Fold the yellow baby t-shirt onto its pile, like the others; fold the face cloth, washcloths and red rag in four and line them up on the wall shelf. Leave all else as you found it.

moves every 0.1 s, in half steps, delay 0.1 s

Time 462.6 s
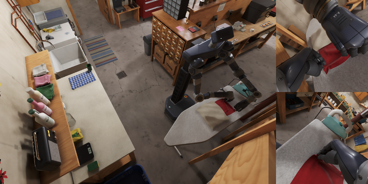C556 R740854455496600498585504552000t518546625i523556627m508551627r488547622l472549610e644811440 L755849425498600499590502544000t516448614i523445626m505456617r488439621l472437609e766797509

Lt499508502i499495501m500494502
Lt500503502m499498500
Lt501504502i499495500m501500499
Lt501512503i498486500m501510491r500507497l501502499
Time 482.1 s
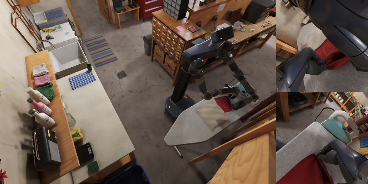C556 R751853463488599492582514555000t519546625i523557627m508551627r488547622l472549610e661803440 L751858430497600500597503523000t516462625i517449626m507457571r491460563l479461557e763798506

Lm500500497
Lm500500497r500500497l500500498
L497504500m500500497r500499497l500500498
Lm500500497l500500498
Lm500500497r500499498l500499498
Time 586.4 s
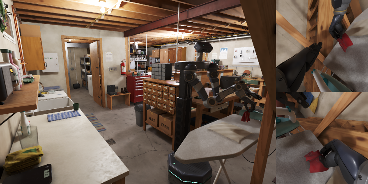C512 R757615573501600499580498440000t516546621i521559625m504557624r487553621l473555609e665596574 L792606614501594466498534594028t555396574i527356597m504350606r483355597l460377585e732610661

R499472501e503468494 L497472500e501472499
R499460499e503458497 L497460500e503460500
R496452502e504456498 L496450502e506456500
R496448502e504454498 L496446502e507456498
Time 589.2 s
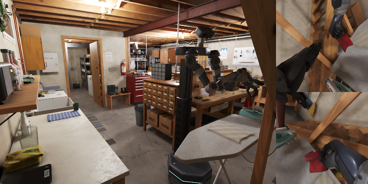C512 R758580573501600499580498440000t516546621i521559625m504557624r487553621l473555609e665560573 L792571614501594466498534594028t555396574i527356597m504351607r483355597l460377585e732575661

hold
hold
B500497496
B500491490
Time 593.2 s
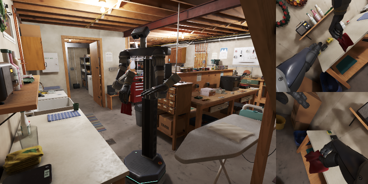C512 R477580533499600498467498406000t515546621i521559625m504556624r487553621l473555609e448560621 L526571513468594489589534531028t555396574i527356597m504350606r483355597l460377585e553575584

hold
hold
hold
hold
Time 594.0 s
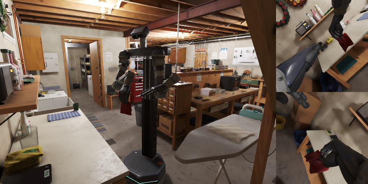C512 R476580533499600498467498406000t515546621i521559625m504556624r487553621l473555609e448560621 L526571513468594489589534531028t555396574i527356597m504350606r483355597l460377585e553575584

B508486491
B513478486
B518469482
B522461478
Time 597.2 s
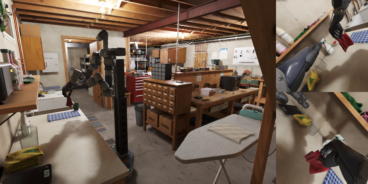C512 R338580584498600499435498424000t515546621i521559625m504556624r487553621l473555609e343560677 L377571548466594501594534497027t555396574i527356597m504352608r483355597l460377585e427575605

hold
hold
hold
R502496504 L500498503
R493488510499500501500 L495492506m500501500
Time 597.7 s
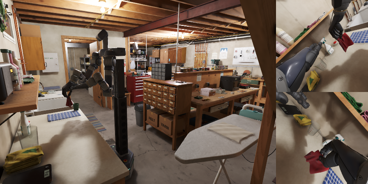C512 R338580585499600499435498424000t515546621i521559625m504556624r487553621l473555609e343560677 L377571548466594501594534497028t555396574i527356597m504350606r483355597l460377585e427575605

R484478518497498503500 L488484510500502503500m500497496
R474466528497498506500 L479474514
R467454535495498509500 L474468514500504503500
R463448537495498509500 L472464515499504504500
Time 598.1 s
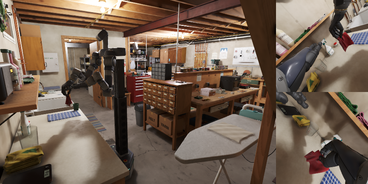C512 R335576587496600497436496423000t515546621i521559625m504556624r487553621l473555609e342561679 L374568549465594502593535496027t555396574i527356597m504351607r483355597l460377585e427575604

R463450537495498509500 L472466515500504506500
R465450535495498509500 L472466515
R465450535496498510500 L472466515500504503500
R465450535498498509500 L472466515500504506500
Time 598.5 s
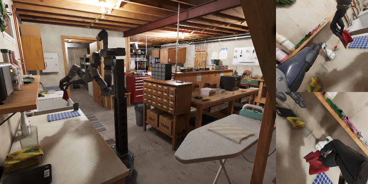C512 R326565595490599493438488423000t515546621i521559625m504556624r487553621l473555609e339561683 L368561552462593503592538494028t555396574i527356597m504350606r483355597l460377585e425574601

R465450535496498507500 L472464515500504506500
R463450537495496509500 L472464515500502506500
R463450537495496509500 L472466515499502504500
R465450538495498509500 L471466517499504504500
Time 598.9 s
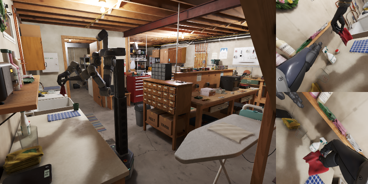C512 R318554602483598490441482422000t515546621i521559625m504556624r487553621l473555609e335560686 L361554555459591504591541491028t555396574i527356597m504350606r483355597l460377585e422572598

R466452537495498509500e474488514 L472466515502504504500
R465452535495498509500e474486514 L472466515502504504500
R465450535495498509500 L472466515500504506500
R463452534496498510500 L468464520
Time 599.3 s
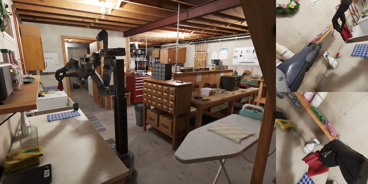C512 R310544609477596485443475422000t515546621i521559625m504556624r487553621l473555609e330558689 L355547558457590506589544489028t555396574i527356597m504350606r483355597l460377585e419570594

R459454533496498510500 L466462525499504504500
R456456533496498510500 L463460531499504504500
R453456530493498510500 L460458537502504504500
R452458529493496510500 L459456538502504504500
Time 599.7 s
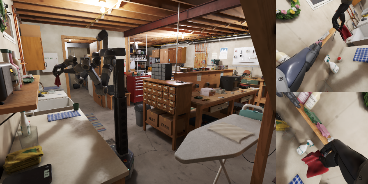C512 R302535615471594483446469421000t515546621i521559625m504556624r487553621l473555609e326556692 L348540562454589507588546487028t555396574i527356597m504350606r483355597l460377585e415567591

R452458529495498512500 L459456538500506503500
R453460530495498512500 L460458537500506503500
R454460529493498513500 L459458536502504504500
R454458529493498513500 L459458536500504506500
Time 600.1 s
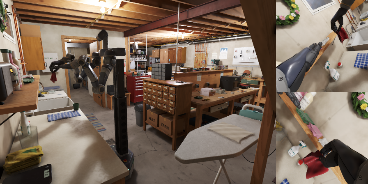C512 R290525622463590478451461422000t515546621i521559625m504556624r487553621l473555609e322553696 L338530570453588509586548483028t555396574i527356597m504350606r483355597l460377585e409563587

R454458529495498512500 L460458537500504506500
R453458530493498510500 L460458537502504504500
R453458527492496512500 L460458537500504503500
R453460527493496513500 L460458537500506503500
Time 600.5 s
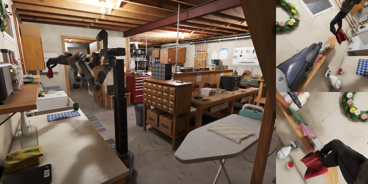C512 R279515627456586473456453423000t515546621i521559625m504556624r487553621l473555609e318550700 L329520578450586512584551481028t555396574i527356597m504350606r483355597l460377585e402558585

R454460529495498512500 L460458537500506506500
R454460529495498512500 L459458536500504506500
R456458527495498512500e482482522 L462458536502504504500
R463466523495498509500 L470466530
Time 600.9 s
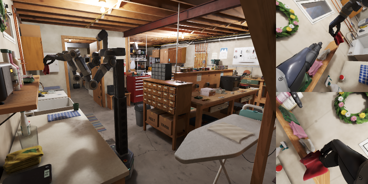C512 R268507633449580468463446424000t515546621i521559625m504556624r487553621l473555609e315547703 L319512586449585513582553478028t555396574i527356597m504350606r483355597l460377585e394552583

R474476517496500507500 L478476521500502503500
R489488509 L491488510
R501496501499500501500 L500494503
R506498500
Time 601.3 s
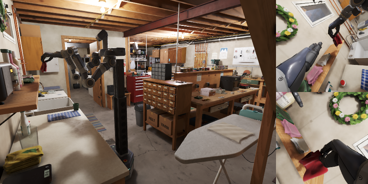C512 R261501637445577466466443425000t515546621i521559625m504556624r487553621l473555609e313545706 L314506591448584515581554477028t555396574i527356597m504350606r483355597l460377585e389548583

hold
hold
hold
hold
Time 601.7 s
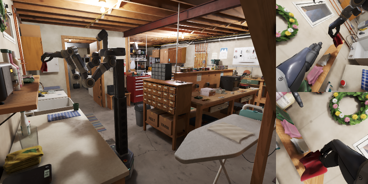C512 R262501637445576466466442426000t515546621i521559625m504556624r487553621l473555609e313545706 L314506591448584515581554477028t555396574i527356597m504350606r483355597l460377585e389548583

R504500501
R506500500 Lm500501500
Lm500497496
Lm500496495
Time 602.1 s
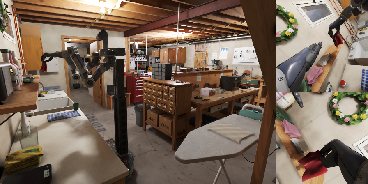C512 R262501637445576466466442426000t515546621i521559625m504556624r487553621l473555609e313545706 L314506591448584515581554477027t555396574i527356597m504352608r483355597l460377585e389548583

hold
hold
hold
hold
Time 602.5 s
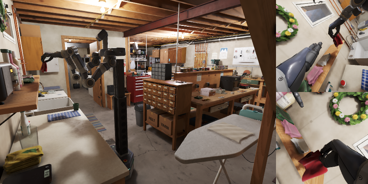C512 R262501637445576466466442426000t515546621i521559625m504556624r487553621l473555609e313545706 L314506591448584515581554477028t555396574i527356597m504350606r483355597l460377585e389548583

hold
Lm500501500
Lm500497496
Lm500496495
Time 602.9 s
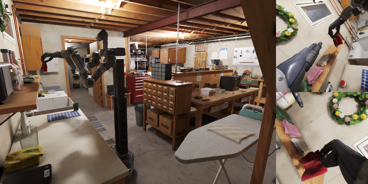C512 R262501637445576466466442426000t515546621i521559625m504556624r487553621l473555609e313545706 L314506591448584515581554477027t555396574i527356597m504352608r483355597l460377585e389548583

R500498500
R493500496
R483500489500498500500
R472502483501498501500 Lm500501500
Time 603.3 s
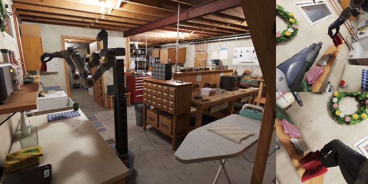C512 R260502636445576466466443425000t515546621i521559625m504556624r487553621l473555609e313545706 L314506591448584515581554477028t555396574i527356597m504350606r483355597l460377585e389548583

R462502479 Lm500497496
R457504476501498501500
R457504476
R457502476500498503500
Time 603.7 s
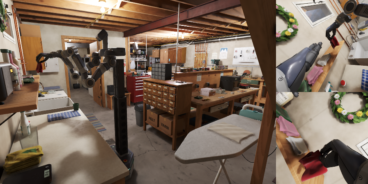C512 R251503631446577466468443424000t515546621i521559625m504556624r487553621l473555609e311542704 L314506591448584515581554477028t555396574i527356597m504350607r483355597l460377585e389548583

R457502476
R458502478500498503500
R458502478
R458502475500498503500
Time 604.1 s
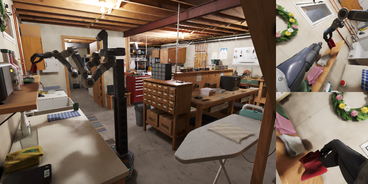C512 R241504626445576466469443423000t515546621i521559625m504556624r487553621l473555609e309538702 L314506591448584515581554477028t555396574i527356597m504350606r483355597l460377585e389548583

R458504475
R458504478
R459504476500498503500
R459502473
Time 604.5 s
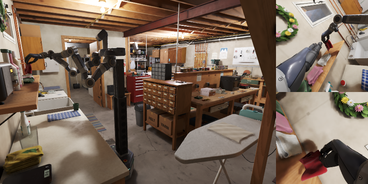C512 R231505620445576465471443423000t515546621i521559625m504556624r487553621l473555609e307533698 L314506591448584515581554477028t555396574i527356597m504350606r483355597l460377585e389548583

R459504473
R461504475
R461506475500500503500
R459504473499500504500
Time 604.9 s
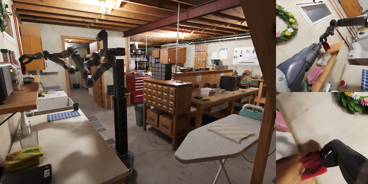C512 R221506614445576465472443422000t515546621i521559625m504556624r487553621l473555609e306525694 L314506591448584515581554477028t555396574i527356597m504350606r483355597l460377585e389548583

R462504473
R469504480
R481502488
R494500495
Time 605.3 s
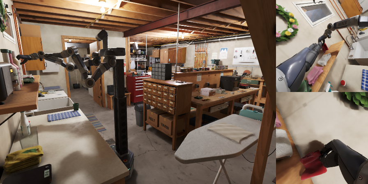C512 R213507609444575465473443423000t515546621i521559625m504556624r487553621l473555609e305516688 L314506591448584515581554477028t555396574i527356597m504350606r483355597l460377585e389548583

hold
hold
hold
hold
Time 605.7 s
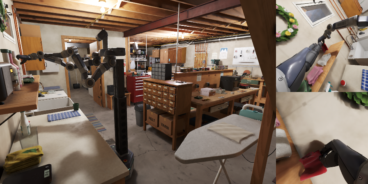C512 R212508608444575465473443423000t515546621i521559625m504556624r487553621l473555609e305514687 L314506591448584515581554477028t555396574i527356597m504350606r483355597l460377585e389548583

hold
R506498503
hold
hold
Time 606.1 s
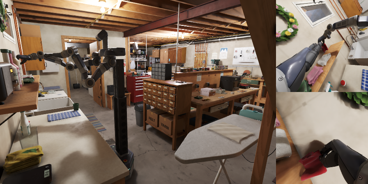C512 R212508608444575465473443423000t515546621i521559625m504556624r487553621l473555609e306514687 L314506591448584515581554477028t555396574i527356597m504350606r483355597l460377585e389548583

hold
hold
R504498501500498500500
hold
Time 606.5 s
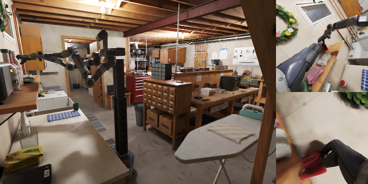C512 R212508608444575465473443423000t515546621i521559625m504556624r487553621l473555609e305515687 L314506591448584515581554477028t555396574i527356597m504350606r483355597l460377585e389548583

R507500504
R509504505
R510510507501500501500
R512516508
